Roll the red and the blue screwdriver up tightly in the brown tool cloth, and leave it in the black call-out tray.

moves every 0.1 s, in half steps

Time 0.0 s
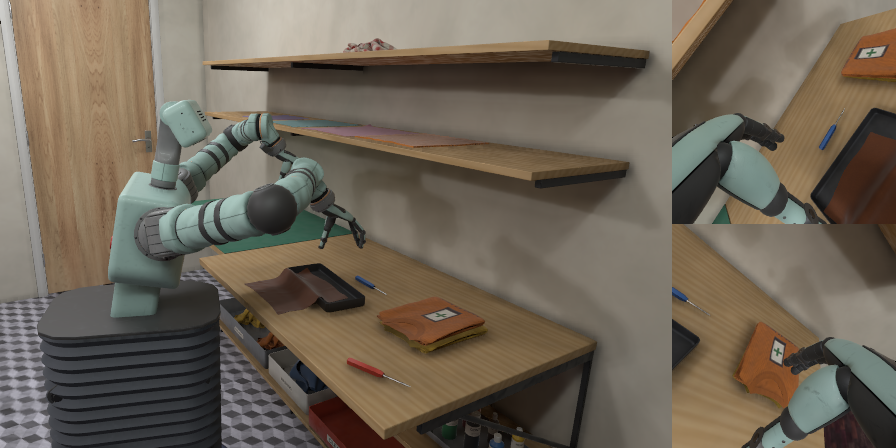C515 R509596556500600500596500527081t513490603i518589604m503590605e476553475 L474574628500600500404500473080t513510603i518411604m503410605e418545687

R498496500 L498498500
R496498499
R491502503503502505500
R484508510510506512500e502500502
R476514515515508520500e502502502
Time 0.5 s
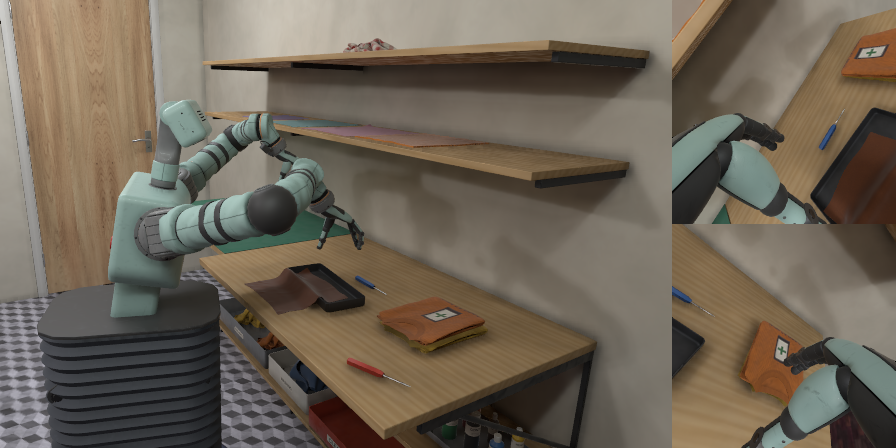C515 R508597557496600504597503525081t513490603i518589604m503590605e476553475 L474574628500600500404500473080t513510603i518411604m503410605e418545687

R467518519520512529500e502502502
R458520526527518538500e501500504
R451518533532526545500e500496502
R442516536534534556500e502502502 L496496499
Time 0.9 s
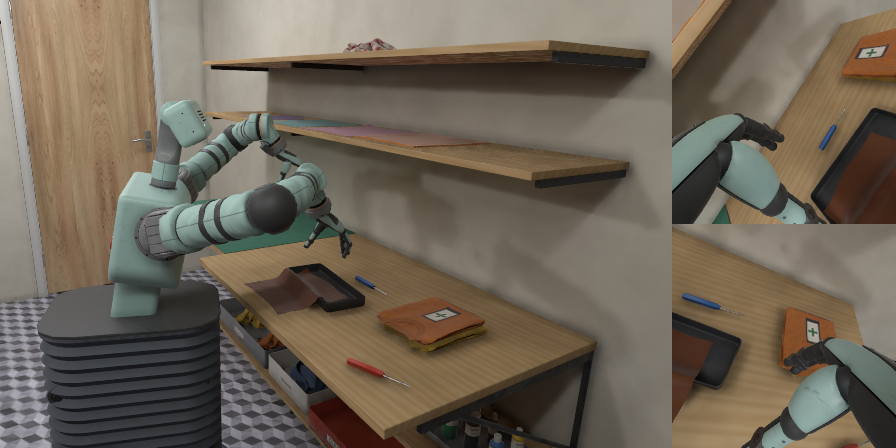C515 R498601564470592525595527514081t513490603i518589604m503590605e476553476 L474574628500600500404500473080t513510603i518411604m503410605e418545687

R439510539537542566500e502502502
R441500544537552574500e500498500
R444488546538562585500e500498502
R454478548534572594500e500502498
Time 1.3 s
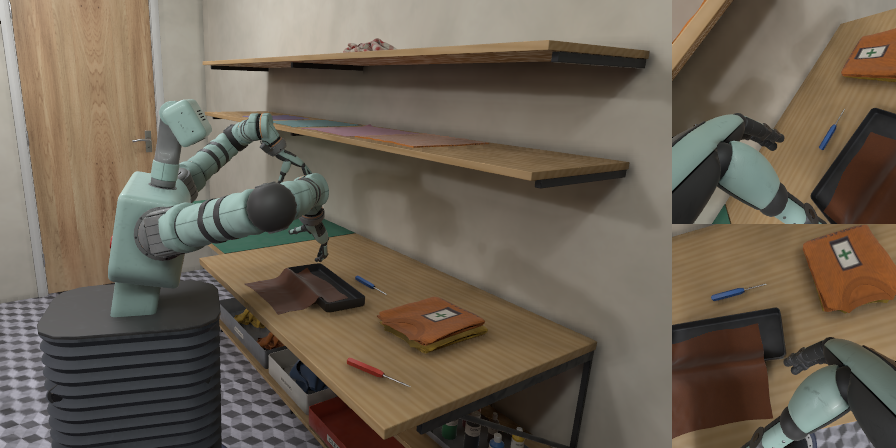C515 R485601575446555564568573495081t513490603i518589604m503590605e475553475 L474574628500600500404500473080t513510603i518411604m503410605e418544687

R472470548531580602500e502502502
R493466545528588609500e500500500
R516468539523596617500e500502498
R538474528518600620500e500502500
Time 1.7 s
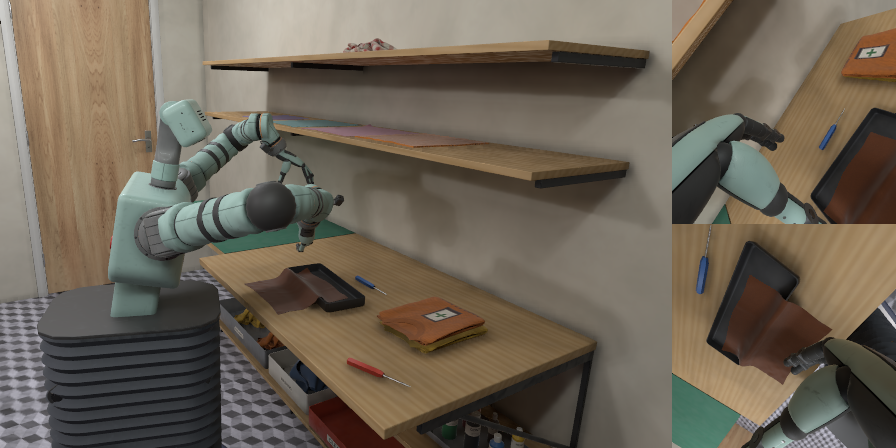C515 R484593586481503598485599495081t513490603i518589604m503590605e475552475 L474574628500600500404500473080t513510603i518411604m503410605e418544687

R556486515514602623500e500502500
R571502501513602627500e500504498
R577520485511604627500e500504498
R575538469509604625500
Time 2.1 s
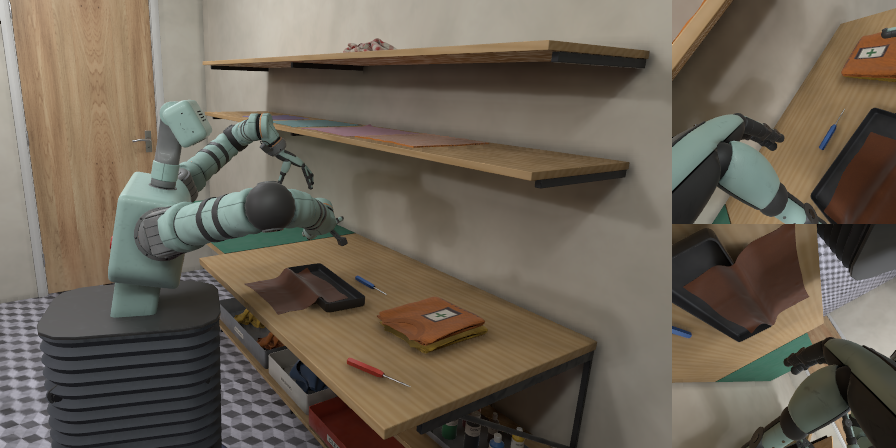C515 R502594586555513583423546544081t513490603i518589604m503590605e475552475 L474574628500600500404500473080t513510603i518411604m503410605e418545687

R567550458510602621500
R557560446509600615500
R543566440508596606500
R528568435506594596500e500500500
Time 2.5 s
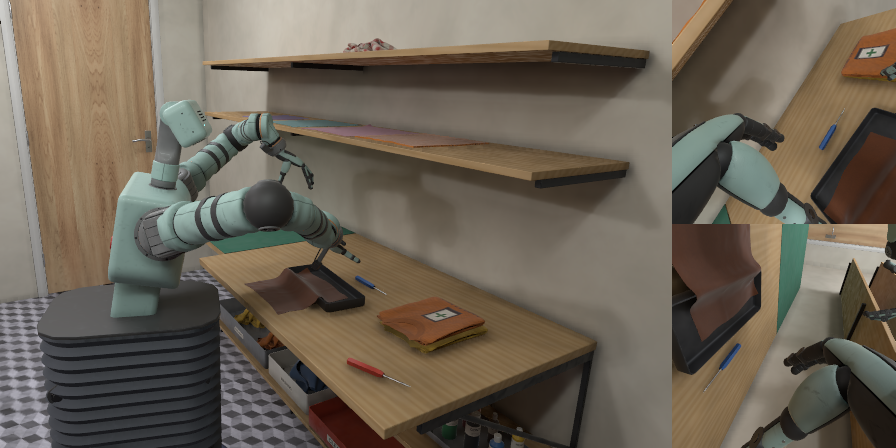C515 R516610573565568534467485593081t513490603i518589604m503590605e474551474 L474574628500600500404500473080t513510603i518411604m503410605e418545687

R514566435503588585500e500502498
R501562438503582575500e502500502
R492552444503574563500
R487542452500564553500
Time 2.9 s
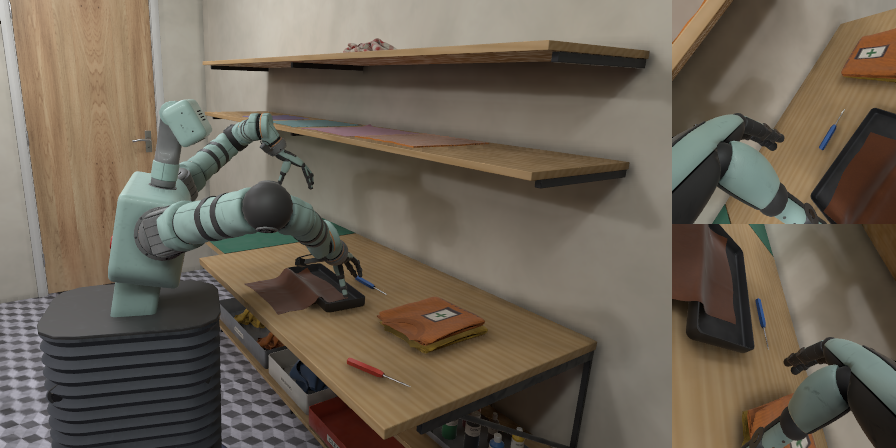C515 R516625559528596506539483591081t513490603i518589604m503590605e474552473 L474574628500600500404500473080t513510603i518411604m503410605e418544687

R486534461499552544500
R486526470499540532500
R489516478499528522500
R492506487498516512500
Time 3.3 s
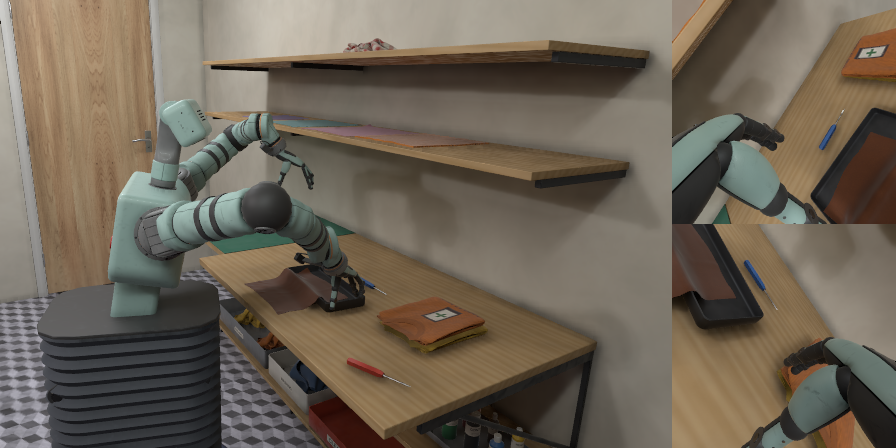C515 R513632551502600501568498573081t513490603i518589604m503590605e473552473 L474574628500600500404500473080t513510603i518411604m503410605e418545687

R495500495499506504500
hold
R498496502500500500500
hold
hold
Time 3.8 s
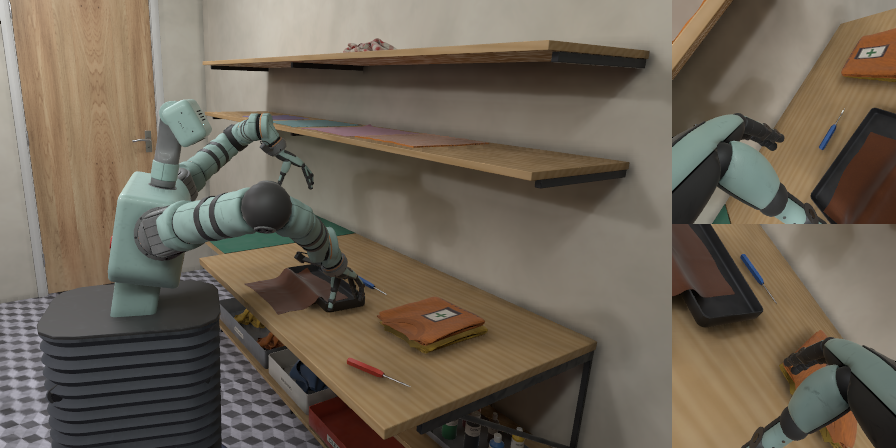C515 R513632551500600500570500571081t513490603i518589604m503590605e473552473 L474574628500600500404500473080t513510603i518411604m503410605e418545687

B493500507
B479501521
B465501536
B454501548
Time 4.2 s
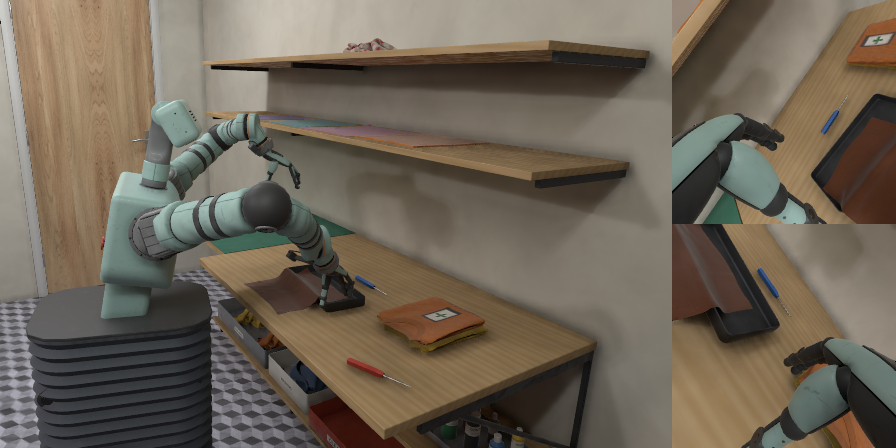C515 R504632559499600500564500577081t513490603i518589604m503590605e470552476 L459574632499600500406499466080t513510603i518411604m503410605e402544687

B447501555
B444501557
B447501554
B455501547
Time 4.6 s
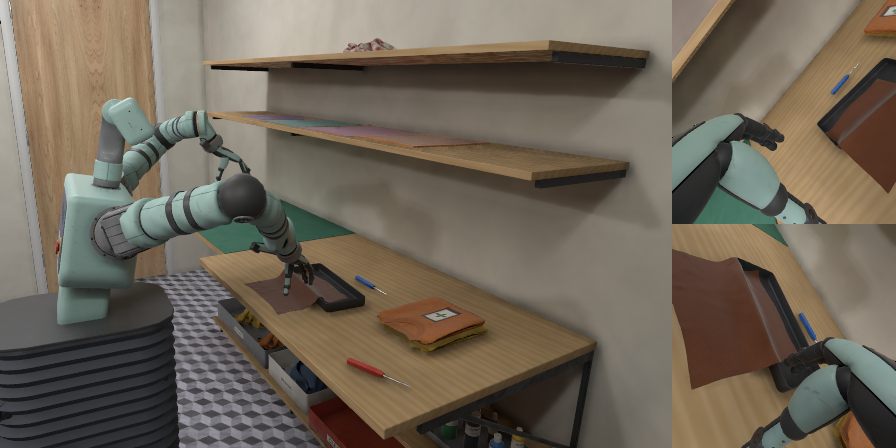C515 R478631573500600500550500586081t513490603i518589604m503590605e461552487 L422573638500600500413500450080t513510603i518411604m503410605e358544683

B467501535
B481500520
hold
hold
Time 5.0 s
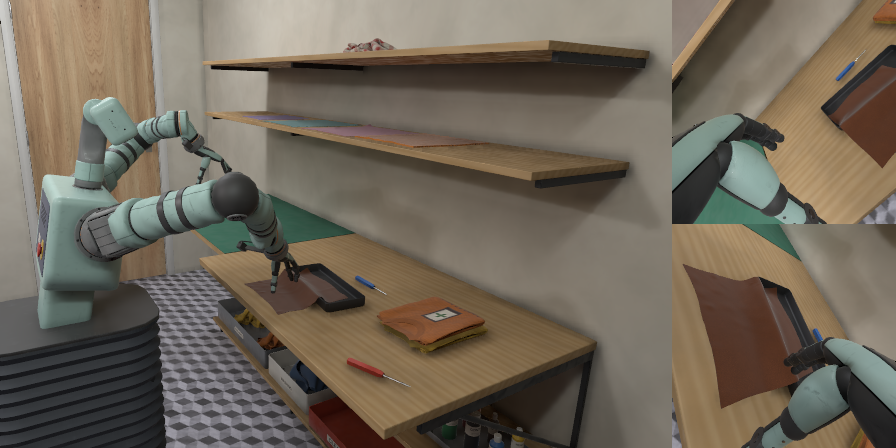C515 R472632576500600500546500589081t513490603i518589604m503590605e458552491 L412574638500600500416500446080t513510603i518411604m503410605e341545679

hold
hold
hold
hold
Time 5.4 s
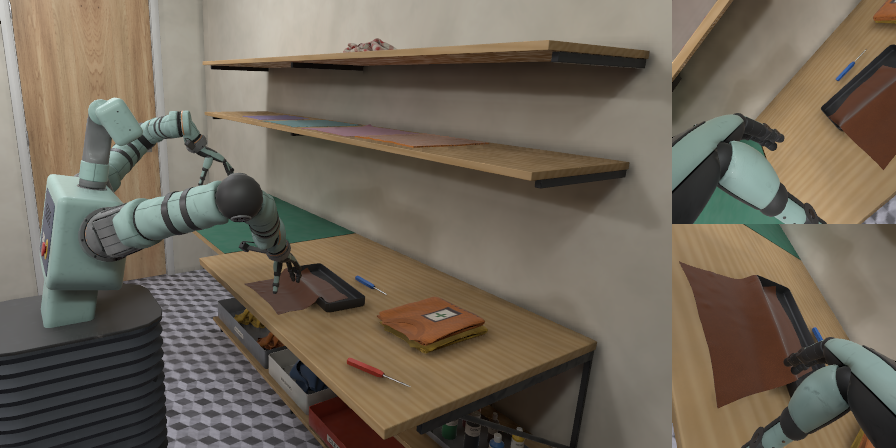C515 R472632576500600500546500589081t513490603i518589604m503590605e458552491 L412574639500600500416500446080t513510603i518411604m503410605e341544679

hold
hold
hold
hold
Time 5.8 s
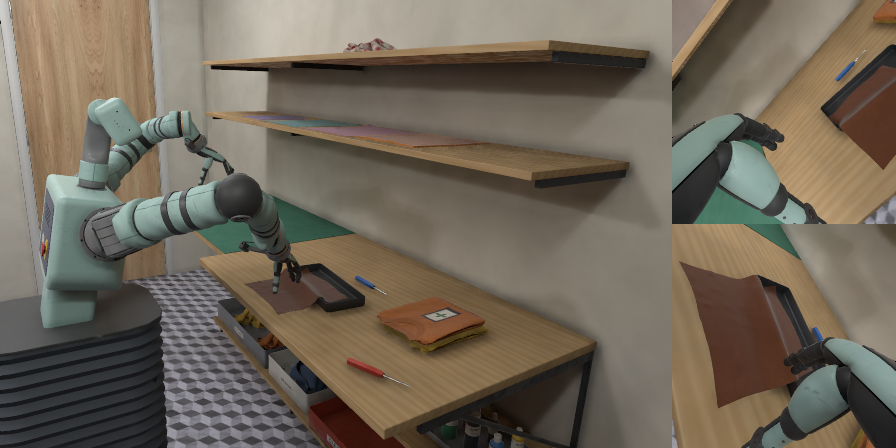C515 R472632577500600500546500589081t513490603i518589604m503590605e458552491 L413574639500600500416500446080t513510603i518411604m503410605e341545679

R495500506500508500500t500505501i500495501m500495500 L506514496t500495501i500505501m500505500
R496502513500514500500t500510501i500490501m500489500 L518534495
R498504517501516498500t500511501i500488501m500488500 L533558496i500505501m500505500
R500506518501518498500t500513500i500488500m500488500 L545574495t500495501m500501500
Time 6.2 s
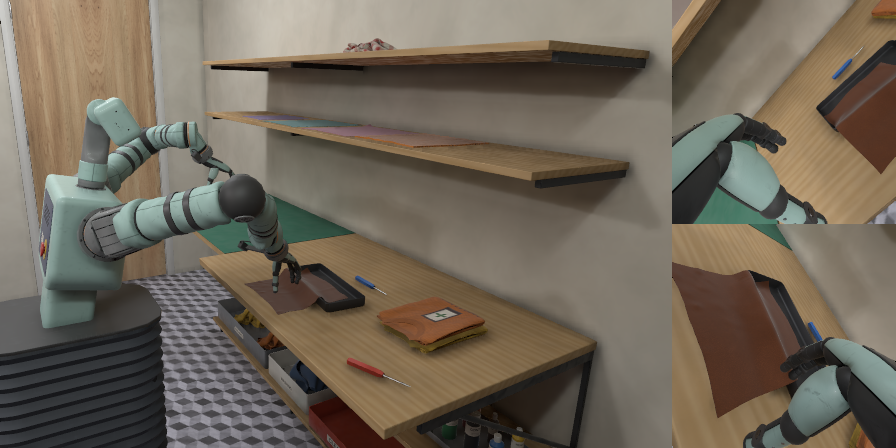C515 R472633580500600500555499584066t513500605i518578606m503579605e459553494 L419584638499600500416500446077t513505604i518416605m503415605e346548679

R498506517500518500500t500512500i500489500m500488500 L548580492501502498500t500491501i500505501m500502500
R497504516500518500500t500511500i500489500m500488500 L546580491t500499500i500501500
R497504516501518498500t500505500i500497500m500498500 L544580492
R496504518501516498500t501515498i500491499m500495499 L546580493i500498499
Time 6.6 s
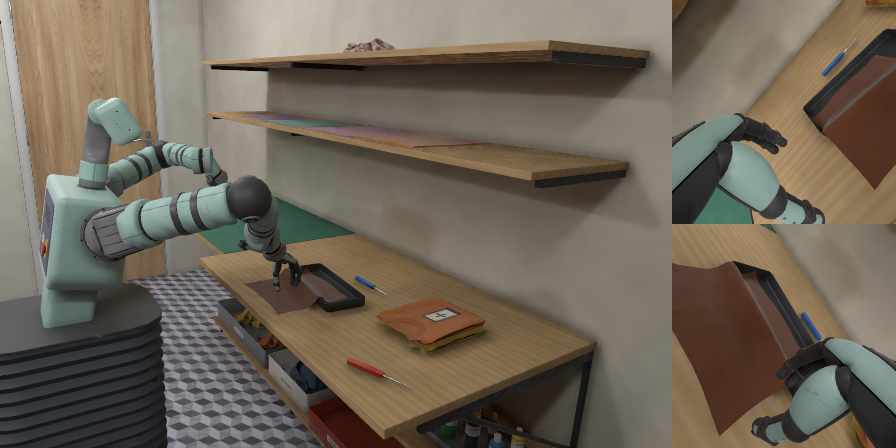C515 R472635583501600501566499575045t513511605i518568606m503569605e461555500 L429602636500600500415500447072t513503605i518418606m503417605e357559679

R496504518501516498500t500503500i500498500m500497500 L548580492502500496500e545570495
R498504517501518498500t500508499i500493499m500495499 L548582492i500499500
R498504517501518498500t499496500i500502500m500499500 L546582493t500501500
R497504516500516500500t500497500 L546580493
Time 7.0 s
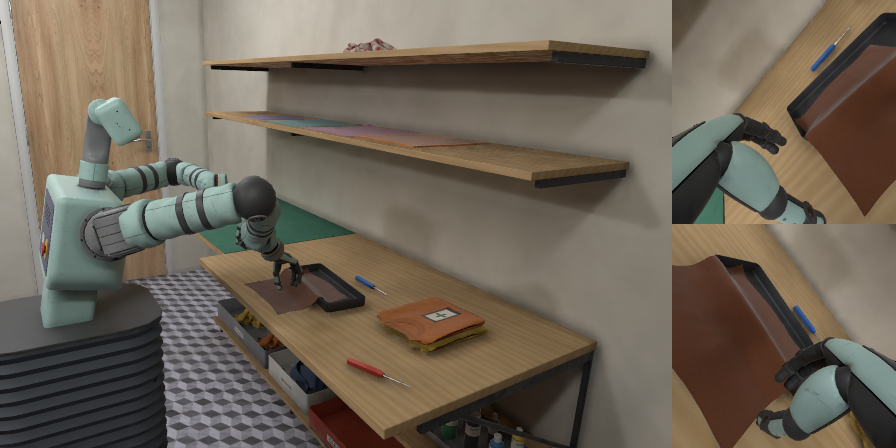C515 R472637588501600501575498566035t513516604i518563605m504565605e462556506 L440621635500600501415501447075t513504605i518417605m503417605e367573677

R497504516500516500500 L546580491
R497504516501518498500i500501500 L546578493
R496504518501518498500 L536562495500502496500
R497504516501516498500 L524544496
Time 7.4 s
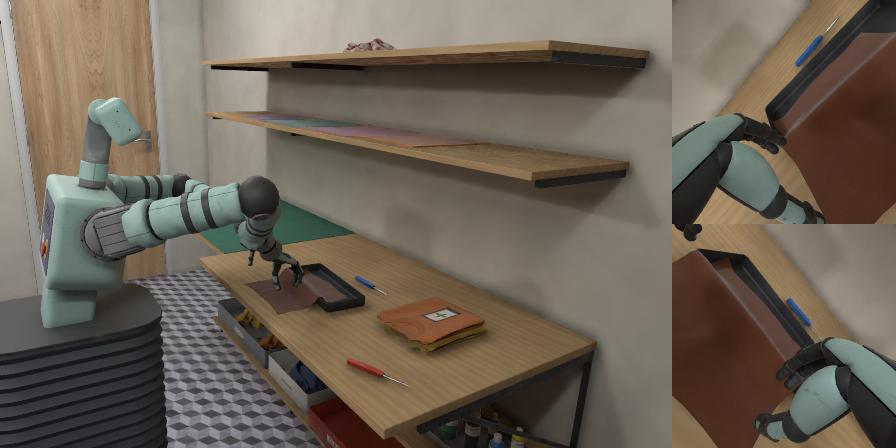C515 R472638591502600501583498555039t513514604i518565605m503565605e463557513 L450637634501600501415502447075t513505605i518417605m503417605e373585672

R496500509 L512522497501500498500
R496498503500502500500
R498496499
hold
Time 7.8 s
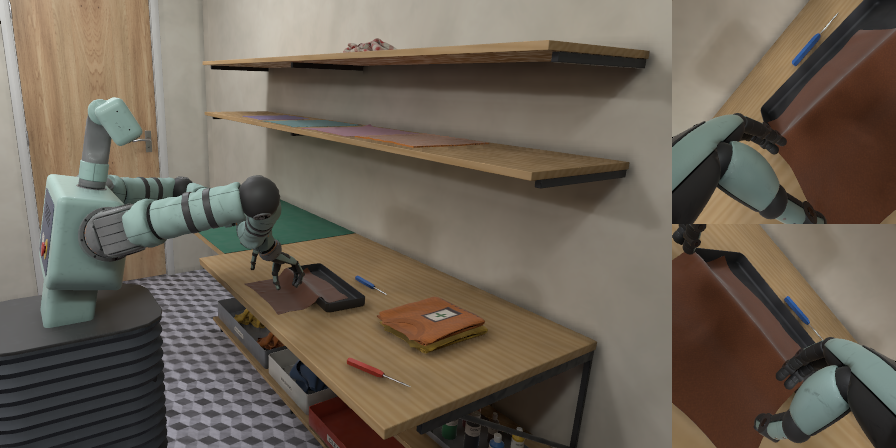C515 R472639592502600501585498553039t513514604i518565605m503565605e463557516 L451639633502600501415502447075t513505605i518417605m503417605e374588671

hold
hold
L497494501
R496494498 L496492500
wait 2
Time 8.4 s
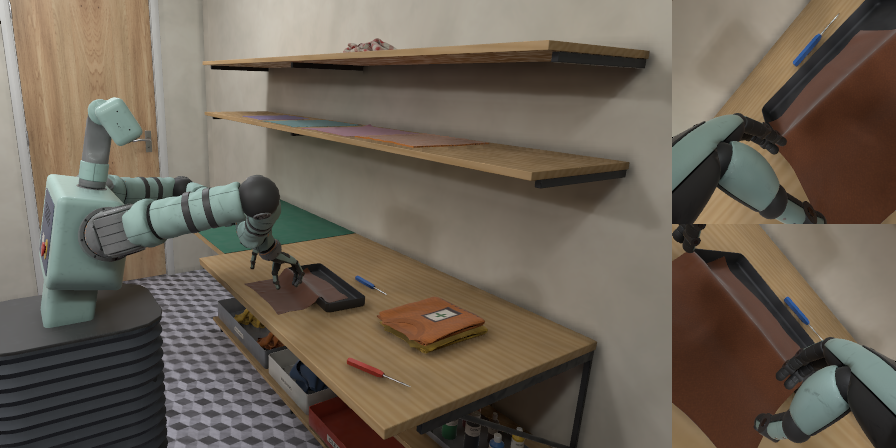C515 R472638592502600501585498553039t513514604i518565605m503565605e463557515 L451638634502600501415502447075t513505605i518417605m503417605e374587671

hold
R498514499 L500514500
R498532499e505522518 L502532501
R499544502e507528519 L504544502
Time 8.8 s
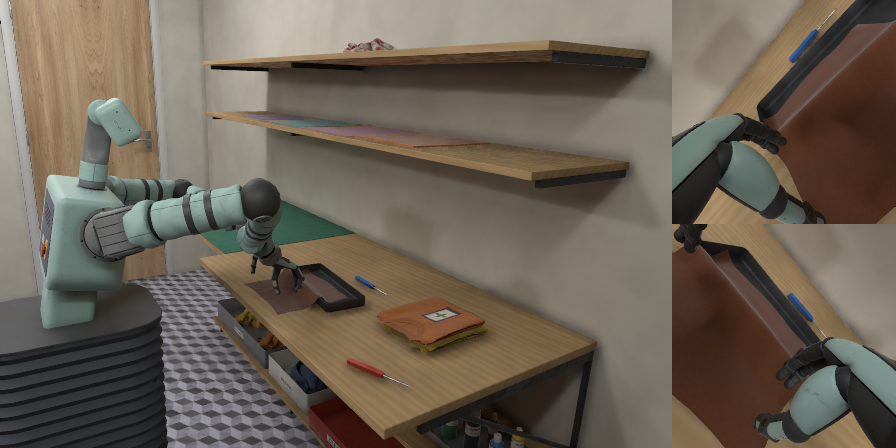C515 R472643592502600501585498553039t513514604i518565605m503565605e464559517 L451643634502600501415502447075t513505605i518417605m503417605e374590671

R499548502e507534519 L504550502
R498542499 L500544500
R496534498 L496534498
R496516498 L496516500
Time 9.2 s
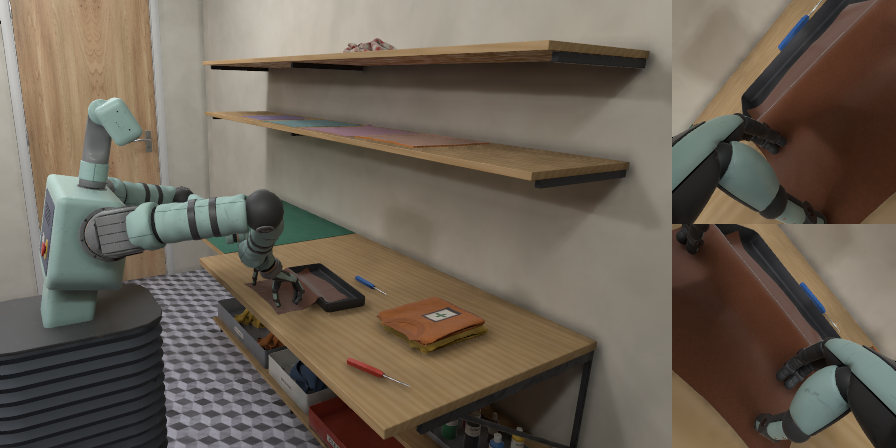C515 R472652592502600501585498553039t513514604i518565605m503565605e465566519 L452653634502600501415502447075t513505605i518417605m503417605e374596669

hold
hold
hold
R500500500 L498500499
Rt500499500
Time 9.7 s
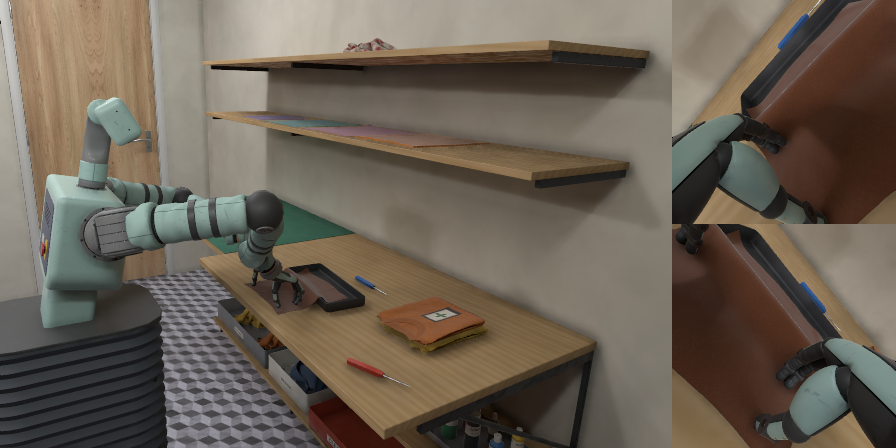C515 R472652592502600501585498553039t513513604i518565605m503565605e465566520 L452653634502600501415502447075t513505605i518417605m503417605e374596669

R498502499t499499501 L498502499
R498504499
hold
Lt499500500
hold
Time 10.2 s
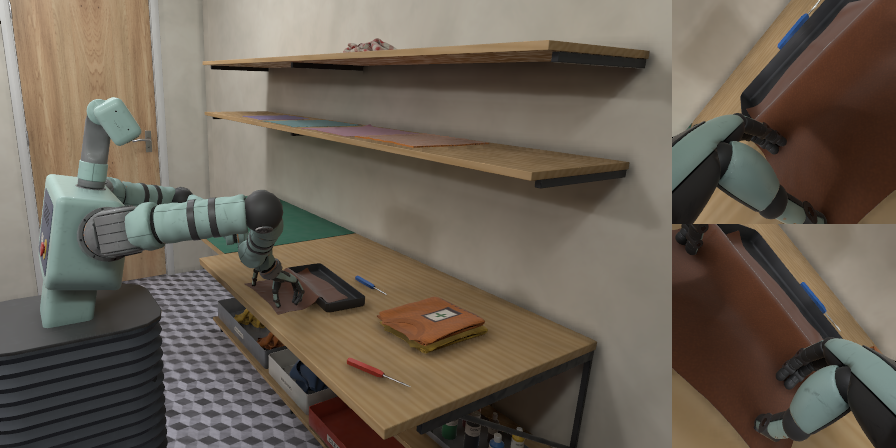C515 R472652592502600501585498553039t513514605i518565605m503565605e465566520 L452653634501600501415502447075t513505605i518417605m503417605e374597669

Rt500498500
R496504498 L496502498
R484504492 L484502492
R469504485 L469502487
R463502484 L462502486
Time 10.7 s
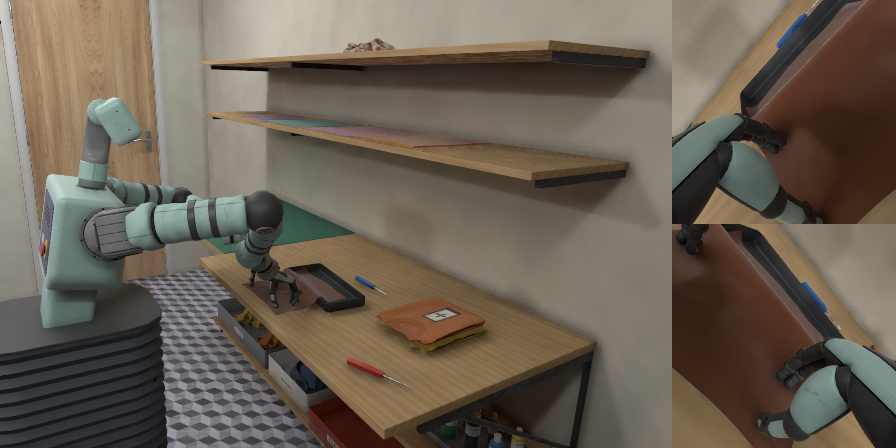C515 R469653591502600501585498553037t512516604i518565605m503565605e465566519 L449653633502600501415502447074t512504605i518417605m503417605e373597670

R461502488t501495501 L461502488
R464502496t501494501 L464502496
R468502507t501494501 L468502507
R472502517 L472502517t500501500
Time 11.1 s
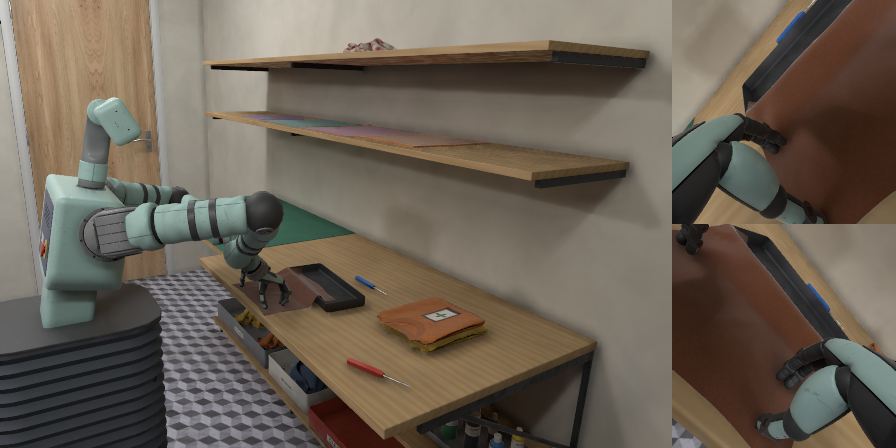C515 R462652590502600501585498553039t511514605i518565605m503565605e465567521 L442653632502600501415502447074t513504605i518417605m503417605e369597673

R473502525t502495500 L474502527
R474502530e495504542 L475502533
R475502534e492504545 L475502533t498499500e468492520
R476502535t504499500e493508543 L476502535
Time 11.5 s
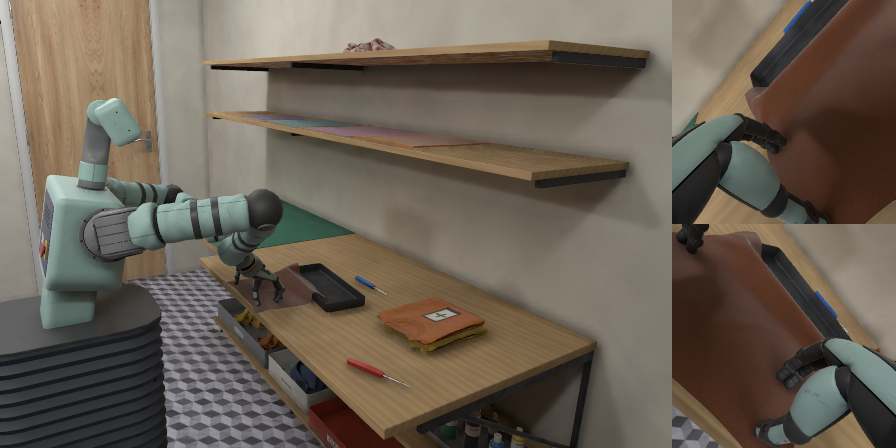C515 R457652596502600500585498553043t510510604i518565605m503565605e464567528 L436653638502600501415502447077t515506604i518417605m504417605e363596677

R477502533t504500500 L476502535t497497500
R475502533t504502500 L477502533
R480502532 L478502532t497497500
R486502520t504503501 L486502520
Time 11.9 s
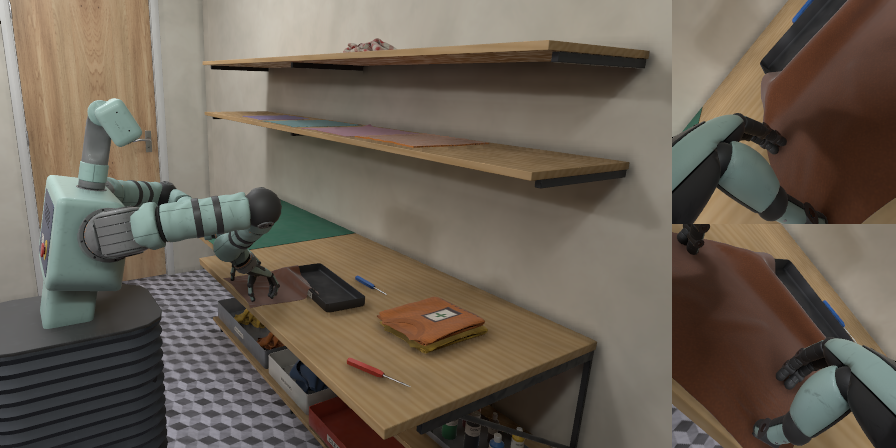C515 R452653604502600500585498553043t511510604i518565605m503565605e462568536 L432653645502600501415502447076t514505604i518417605m504417605e356594681

Rt505503501 L495502506
Rt505503501 L497502501t497498500
Rt505504500
Rt504504500 L497500501t498500501i500498500m500498500
